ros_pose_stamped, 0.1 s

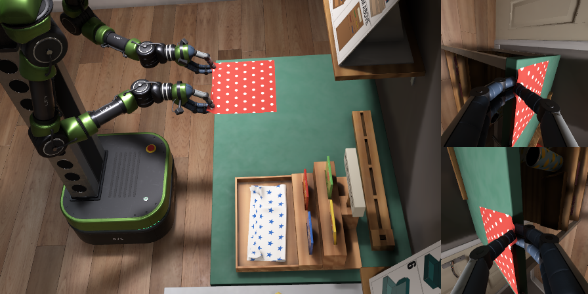R 490 -93 11, 79 0 -62, -62 0 -79, 0, tips 0 -5 147, 12 6 148, -12 6 148. L 490 95 11, 79 0 -61, 61 0 79, 0, tips 0 6 147, 12 -6 148, -12 -5 148. Base. Camera 675 -1298 1433, -8 58 -81, 100 1 -9
right_pose: {position: {x: 0.4903, y: -0.0928, z: 0.0111}, orientation: {x: -0.636, y: 0.636, z: -0.309, w: 0.309}}
right_gripper: {position: 0.0000}
right_thumb: {thumb_x: 0.0000, thumb_y: -0.0049, thumb_z: 0.1469}
right_index: {index_x: 0.0115, index_y: 0.0058, index_z: 0.1475}
right_middle: {middle_x: -0.0115, middle_y: 0.0063, middle_z: 0.1477}
left_pose: {position: {x: 0.4900, y: 0.0950, z: 0.0112}, orientation: {x: 0.635, y: 0.634, z: 0.313, w: 0.312}}
left_gripper: {position: 0.0000}
left_thumb: {thumb_x: 0.0000, thumb_y: 0.0058, thumb_z: 0.1471}
left_index: {index_x: 0.0115, index_y: -0.0059, index_z: 0.1477}
left_middle: {middle_x: -0.0115, middle_y: -0.0049, middle_z: 0.1479}
base: {forward: 0.0000, left: 0.0000, turn_left: 0.000}

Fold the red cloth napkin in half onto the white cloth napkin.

right_pose: {position: {x: 0.4920, y: -0.0928, z: 0.0213}, orientation: {x: -0.642, y: 0.641, z: -0.297, w: 0.296}}
right_thumb: {thumb_x: 0.0000, thumb_y: 0.0120, thumb_z: 0.1382}
right_index: {index_x: 0.0115, index_y: -0.0067, index_z: 0.1419}
right_middle: {middle_x: -0.0115, middle_y: -0.0065, middle_z: 0.1419}
left_pose: {position: {x: 0.4917, y: 0.0950, z: 0.0214}, orientation: {x: 0.640, y: 0.640, z: 0.300, w: 0.300}}
left_gripper: {position: 0.0004}
left_thumb: {thumb_x: 0.0000, thumb_y: -0.0117, thumb_z: 0.1383}
left_index: {index_x: 0.0115, index_y: 0.0069, index_z: 0.1418}
left_middle: {middle_x: -0.0115, middle_y: 0.0086, middle_z: 0.1411}
